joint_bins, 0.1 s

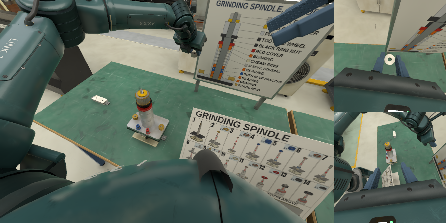R joints 96 51 -57 107 -56 80 -19, 399 -102 487, 6 74 -67, 100 -9 -1, 57. L joints 105 19 -108 72 -99 46 41, 684 51 302, 64 -24 -73, -35 -94 0, 29. Torso joints 494. Base. Head 15 50. Camera 104 20 567, 62 17 -77, 26 -97 0

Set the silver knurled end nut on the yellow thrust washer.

128 128 128 128 128 128 128 132 132 141 133 142 137 130 111 54 128 128 128 128 128 128
